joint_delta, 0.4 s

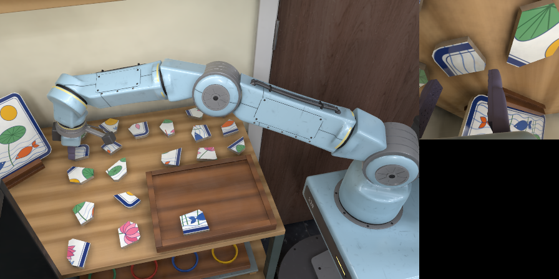R joints 26 67 20 37 -37 76 -32, 773 -249 885, 24 -2 -97, 7 100 0, 58. Torso joints 469. Base. Camera 568 486 1648, -14 -67 -73, -98 21 -1

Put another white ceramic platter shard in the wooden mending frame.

R501505500511504481510500 B500500500
